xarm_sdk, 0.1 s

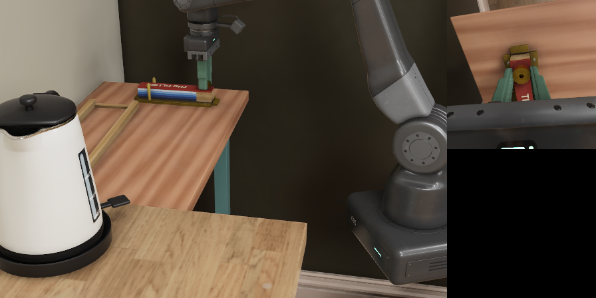R 445 -378 54, 0 1 -100, 48 88 1, 25. Camera 743 1129 620, -20 -88 -44, -97 23 -2
arm.set_servo_cartesian([444.6, -377.8, 53.7, 179.7, -0.3, 151.6])
arm.set_gripper_position(192)

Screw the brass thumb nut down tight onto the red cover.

arm.set_servo_cartesian([444.9, -377.6, 53.8, 179.6, -0.4, 152.0])
arm.set_gripper_position(285)
